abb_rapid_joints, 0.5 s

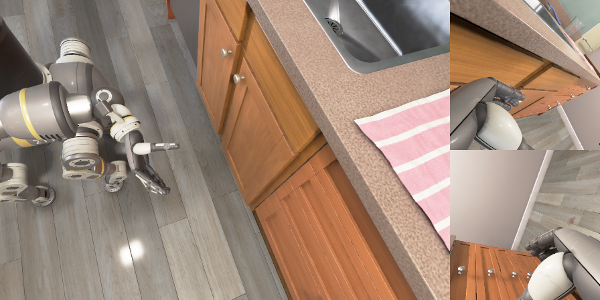R joints -9 13 3 125 113 69 28, 424 -422 771, 84 -53 12, -41 -77 -50, 81, tips 13 -10 103, 18 89 104, 3 90 105, -11 90 102, -24 88 86. L joints 26 31 -5 119 89 -62 44, 537 86 853, -29 -95 -14, -92 23 32, 81, tips 13 10 103, 18 -89 104, 3 -89 105, -11 -90 102, -24 -88 86. Torso joints 140. Camera 426 -619 1299, 21 37 -91, 96 -25 12
T_ROB_R: MoveAbsJ [-9.1,12.8,3.1,124.9,113.0,68.5,28.4], vmax, fine, tool0;
T_ROB_R: g_MoveTo 80.6;
T_ROB_R: Set_thumb [12.5,-10.4,103.3];
T_ROB_R: Set_index [17.8,89.0,104.3];
T_ROB_R: Set_middle [3.3,89.6,105.3];
T_ROB_R: Set_ring [-10.5,89.9,102.2];
T_ROB_R: Set_little [-23.7,87.8,85.8];
T_ROB_L: MoveAbsJ [26.1,30.6,-5.1,119.2,88.6,-62.0,44.4], vmax, fine, tool0;
T_ROB_L: g_MoveTo 80.6;
T_ROB_L: Set_thumb [12.6,10.3,103.3];
T_ROB_L: Set_index [17.8,-89.0,104.3];
T_ROB_L: Set_middle [3.3,-89.5,105.3];
T_ROB_L: Set_ring [-10.6,-90.1,102.1];
T_ROB_L: Set_little [-23.6,-87.9,85.7];
Set_torso [139.8];

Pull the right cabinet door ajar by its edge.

T_ROB_R: MoveAbsJ [-4.3,11.3,0.8,119.1,115.5,58.0,46.3], vmax, fine, tool0;
